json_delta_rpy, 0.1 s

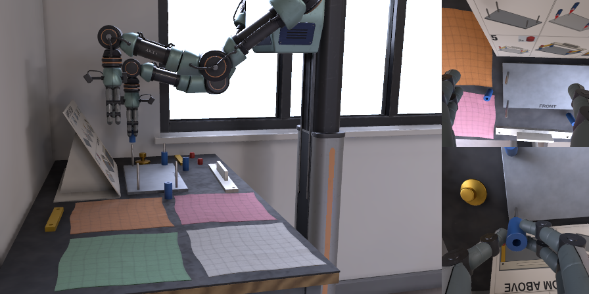R 551 -200 145, 1 0 -100, 1 100 0, 13, tips 0 -17 145, 12 13 146, -12 15 147. L 613 100 242, 0 0 -100, 0 -100 0, 126, tips 0 75 145, 12 -74 147, -12 -74 147. Base. Camera 598 1539 426, -21 -96 -19, -98 22 1

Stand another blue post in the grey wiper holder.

{"right": {"position": {"x": 0.0, "y": 0.0, "z": -2.2}, "grip": 0.00}}
